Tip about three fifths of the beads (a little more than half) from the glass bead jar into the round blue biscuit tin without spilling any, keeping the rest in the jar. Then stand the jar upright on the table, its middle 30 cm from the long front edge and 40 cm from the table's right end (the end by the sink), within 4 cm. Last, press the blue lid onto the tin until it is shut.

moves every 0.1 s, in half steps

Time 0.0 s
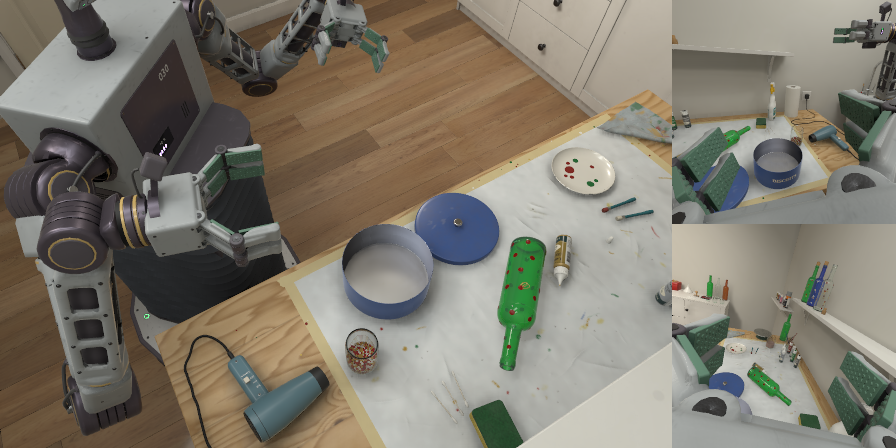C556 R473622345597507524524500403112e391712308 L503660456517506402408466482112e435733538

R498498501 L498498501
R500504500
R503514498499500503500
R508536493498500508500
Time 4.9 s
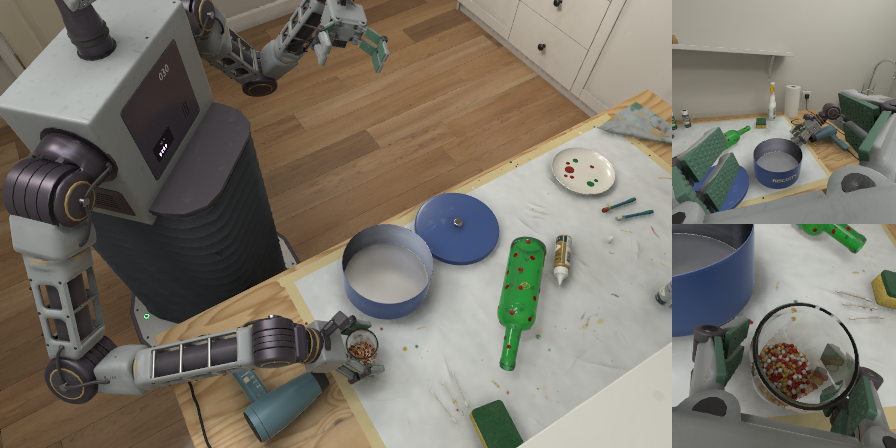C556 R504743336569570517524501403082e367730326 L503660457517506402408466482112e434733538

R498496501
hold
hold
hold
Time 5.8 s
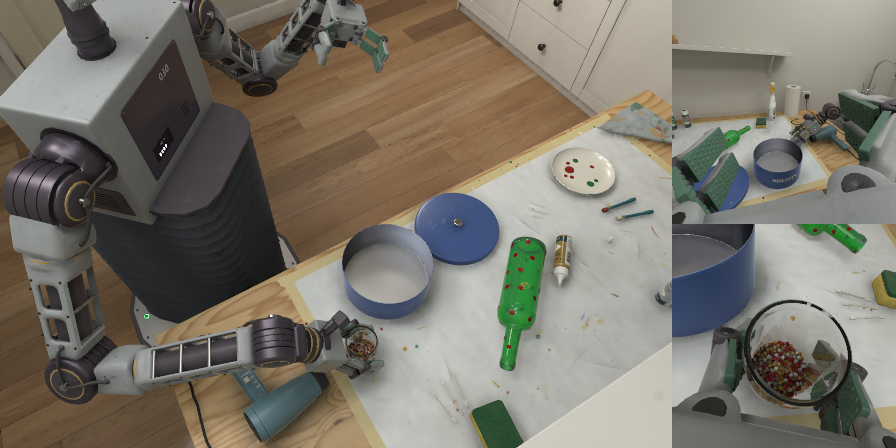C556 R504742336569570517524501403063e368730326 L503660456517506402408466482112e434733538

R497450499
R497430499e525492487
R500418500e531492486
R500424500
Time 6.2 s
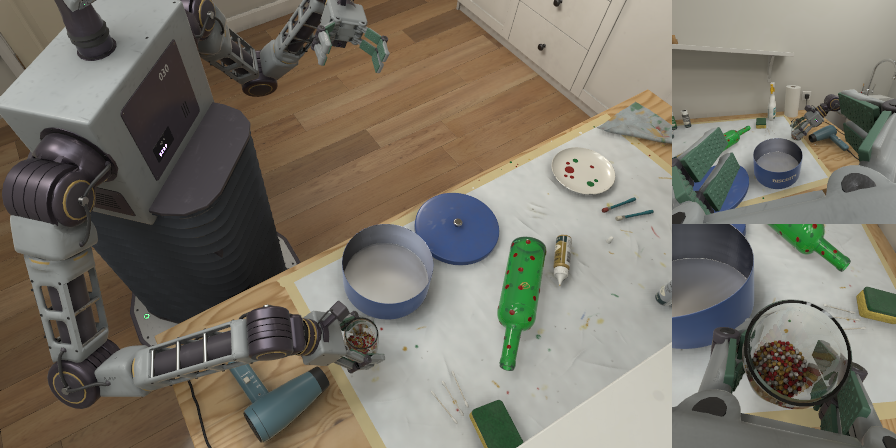C556 R504729336569570517524501403063e371729323 L503660456517506402408466482112e434733538

R500442500
R498462501
R498480501
hold
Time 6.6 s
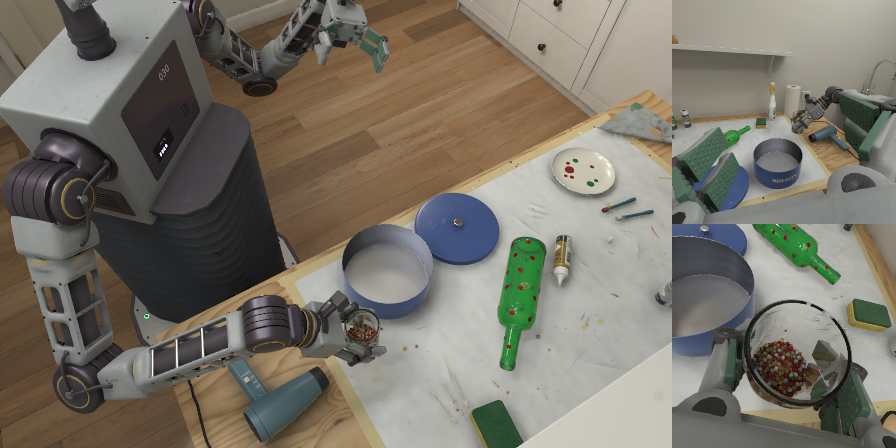C556 R504721336569570517524501403063e375727321 L503660456517506402408466482112e435733538

hold
hold
R500496504496498498500
R505494509493494497500
R511492514487486494500
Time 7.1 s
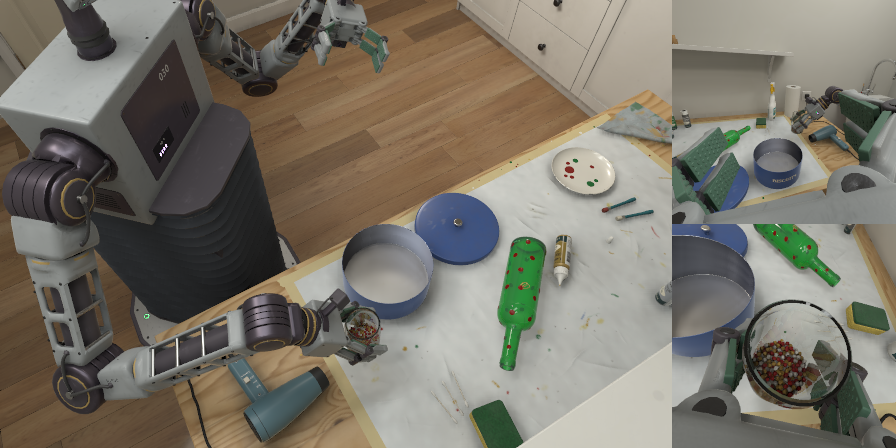C556 R504721337570570517525498403063e375727321 L503660456517506402408466482112e435733538

R515490521481478493500
R520488525478474490500
R522486529475472489500
R522486529475472489500
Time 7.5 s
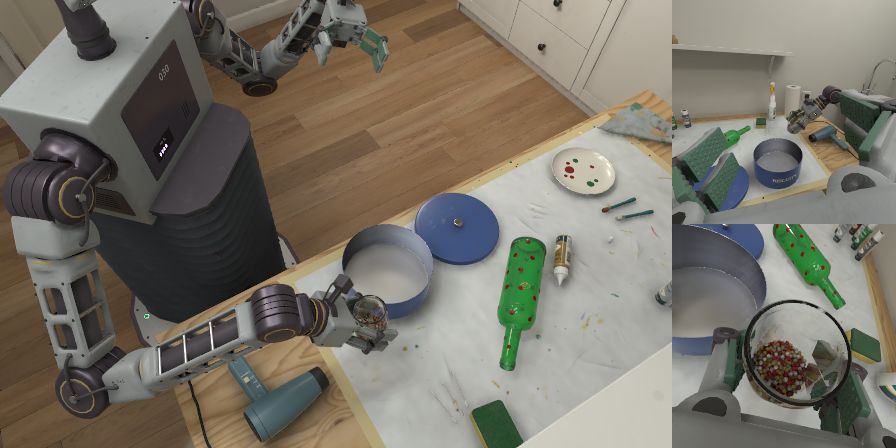C556 R509720342571568519541481411063e379724318 L503660456517506402408466482112e435733538

R522486529475472489500
R522488529477472488500
R522488529477472488500e526492496
R521488527475472489500e527492498
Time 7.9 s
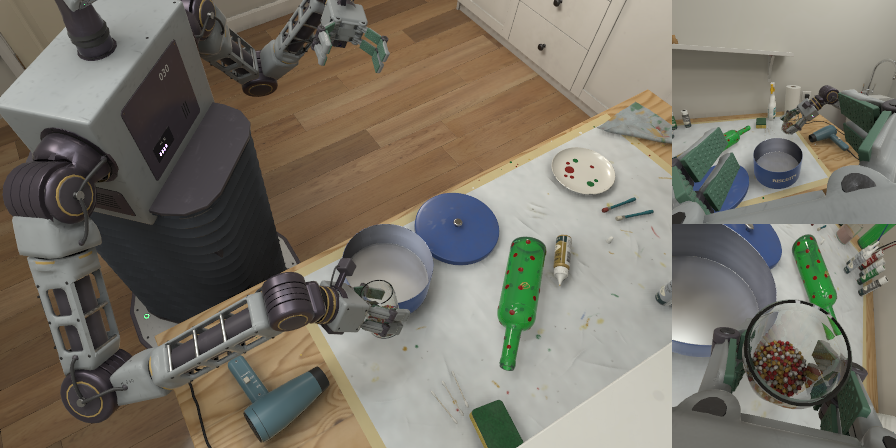C556 R514718348572566521556463426063e383722316 L503660456517506402408466482112e434733538

R522490529474472488500
R522490529474472488500
R522490529475472489500
R524490528475470489500
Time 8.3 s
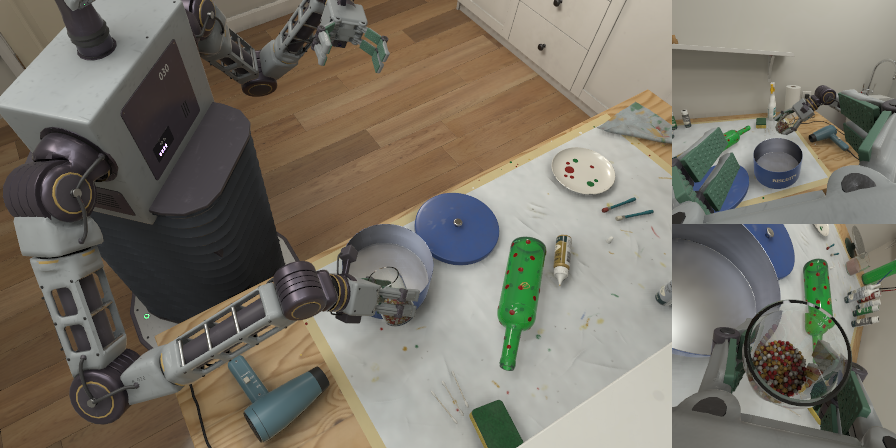C556 R519716354573564524565446447063e389719315 L503660456517506402408466482112e434733538

R522494529475470489500
R521494527475472489500
R521494527477472488500
R522494529477472488500
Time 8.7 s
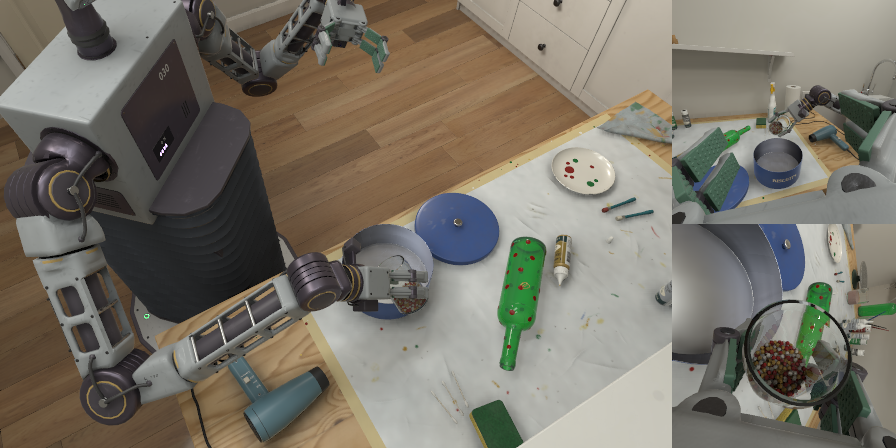C556 R525716359572563528569433473063e395716314 L503660457517506402408466482112e434733538

R522496529475472489500
R522496529475472489500
R521498527475472489500
R521500527475472489500
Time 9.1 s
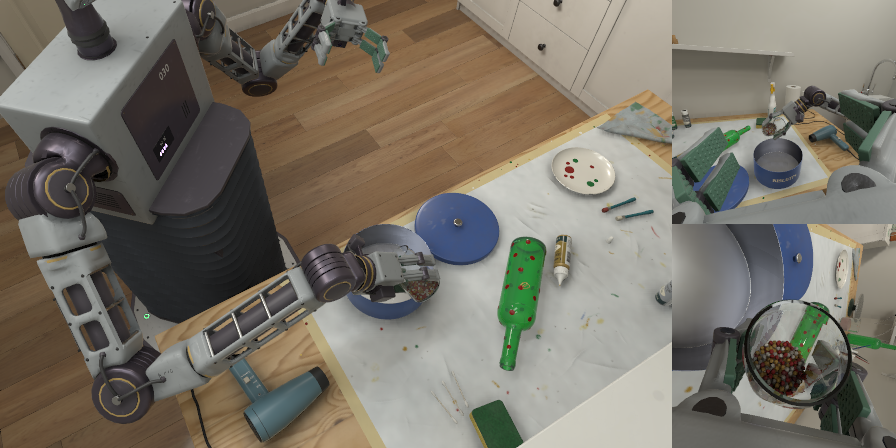C556 R530716365571563531567425500063e401714314 L503660457517506402408466482112e434733538

R522500529475472489500
R522500529475472489500e532496511
R521500527474472488500
R521500527476472487500
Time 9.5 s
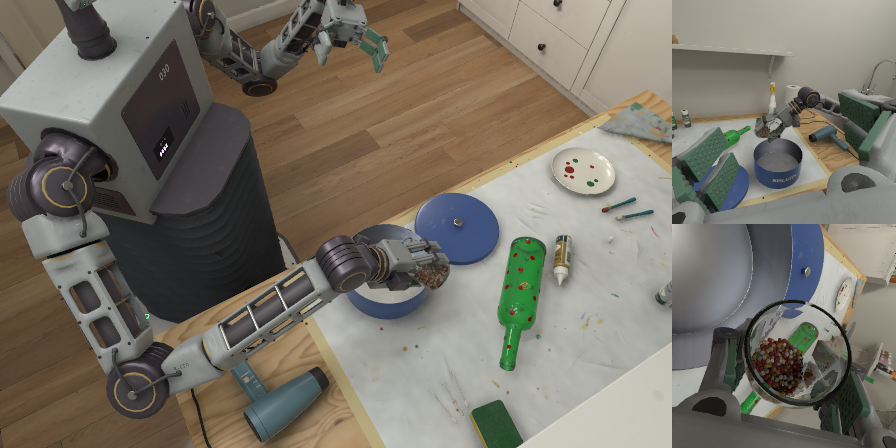C556 R535717371569564534557423528063e407712315 L503660457517506402408466482112e434733538

R518500526477472486500
R513498525480474482500
R508496521481476476500
R501496518484480470500
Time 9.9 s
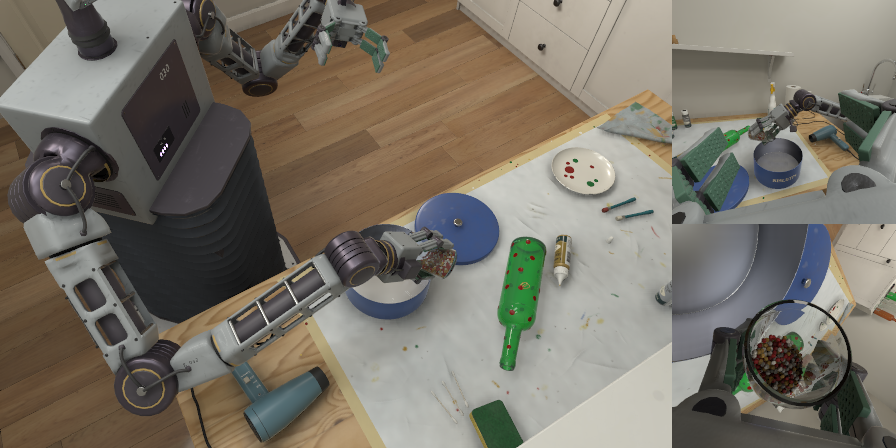C556 R539718377571560537540423549063e410711315 L504660457517506402408466482112e434733538

R497496514489484467500
R493498511492486467500
R492496510493488469500
R492496507495492477500
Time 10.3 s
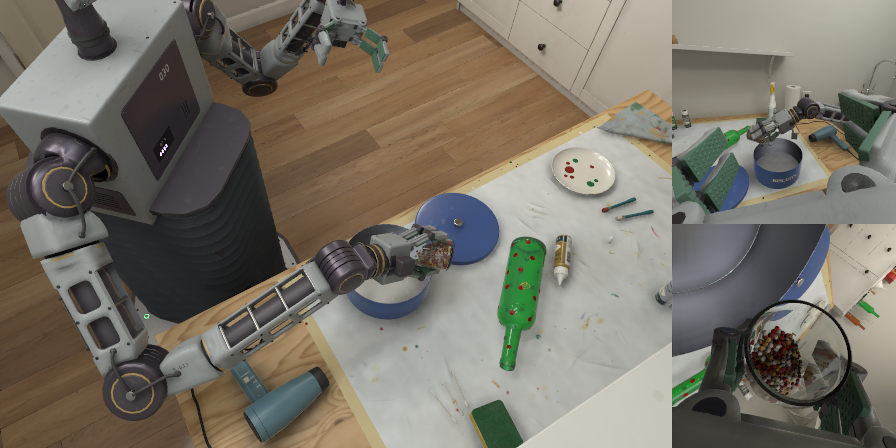C556 R538718379579545541516420558063e404713314 L503660457517506402408466482112e434733538

R495496503498494485500
R497496502
hold
hold
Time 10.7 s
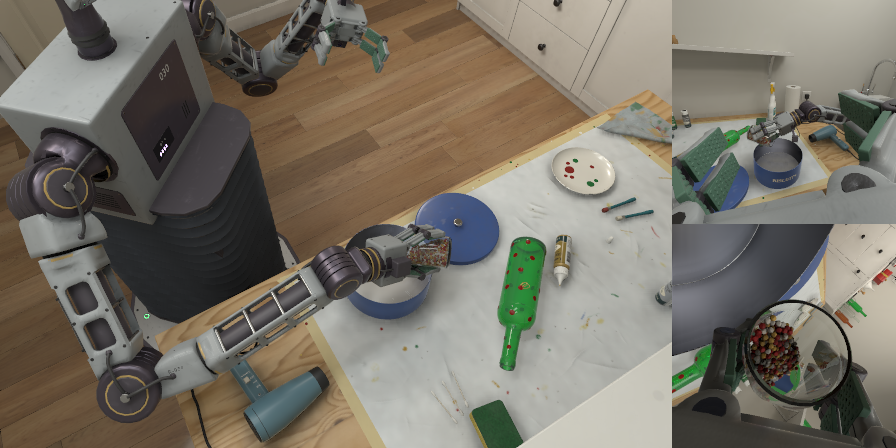C556 R538718380581541543509420559063e402713313 L503660457517506402408466482112e434733538

hold
hold
hold
hold
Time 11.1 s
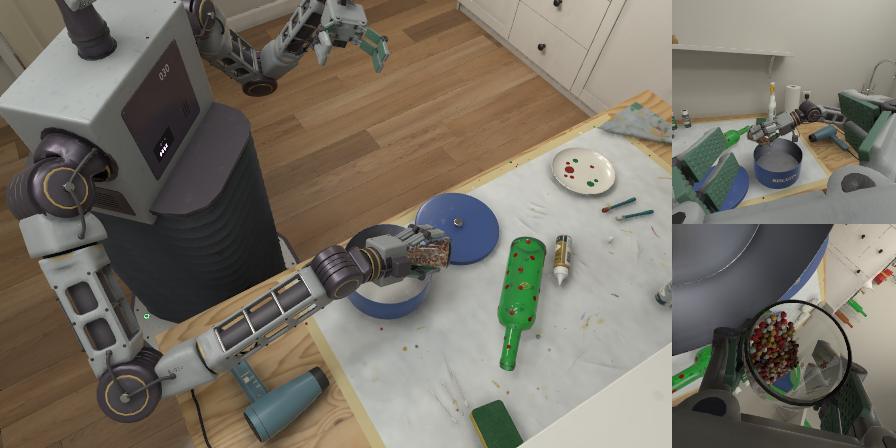C556 R538718380581541543509420559063e402713313 L503660457517506402408466482112e434733538

hold
hold
R496496500500500496500
R494496501498498492500
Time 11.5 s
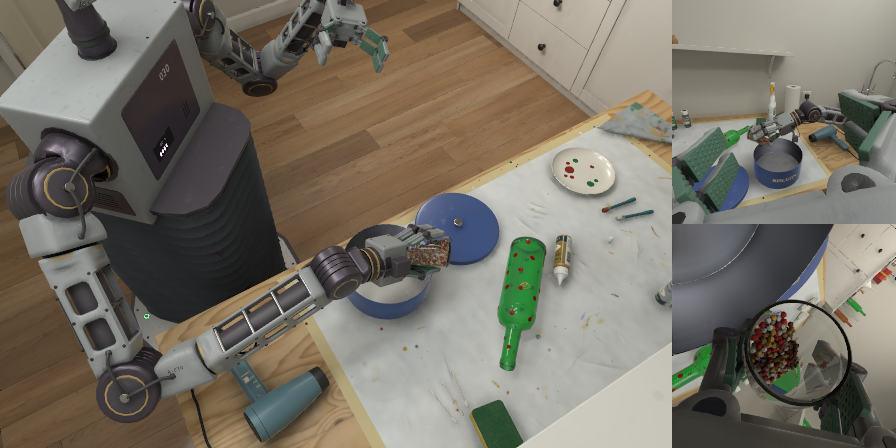C556 R538718380581539543507420559063e401714313 L503660457517506402408466482112e434733538

R492496502498496485500
R490496503496494479500
R489494505497494476500
R489486505496496474500
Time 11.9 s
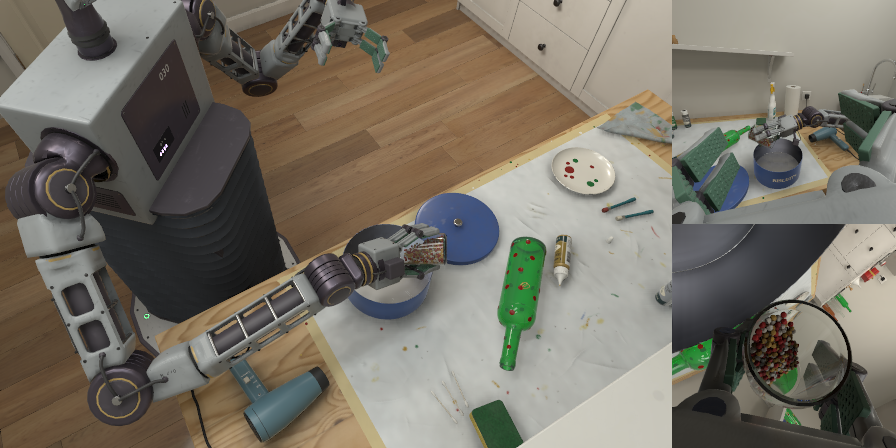C556 R536717381585528545493421561063e397714312 L503660457517506402408466482112e434733538

R489482505497496476500
R490480503496496479500
R492482502498498485500
R494488501498498489500
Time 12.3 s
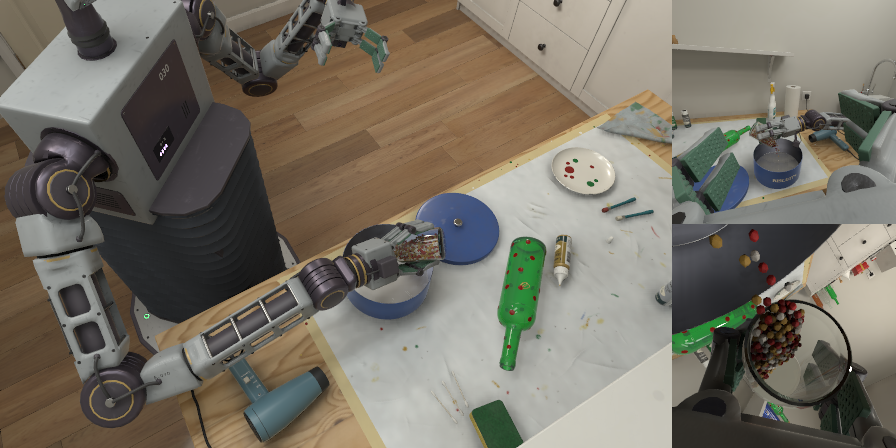C556 R535714381587518546482424563063e394715312 L503660457517506402408466482112e434733538

R497492502
hold
hold
hold
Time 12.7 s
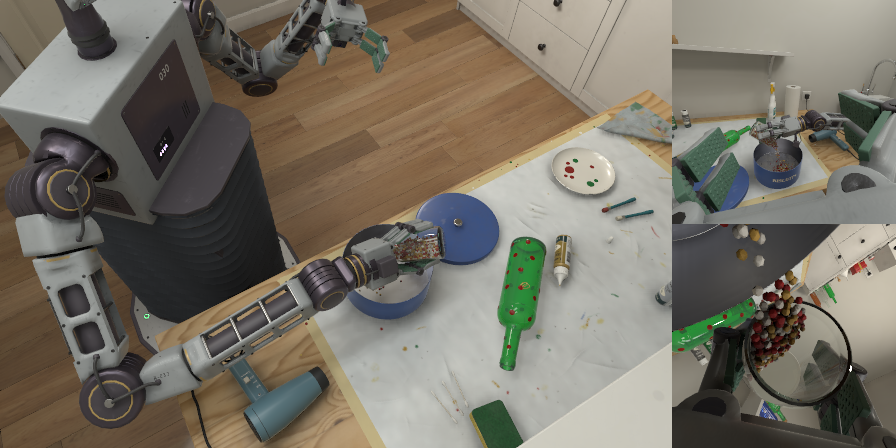C556 R535714381587516547480425563063e394714311 L503660457517506402408466482112e434733538

hold
hold
hold
hold
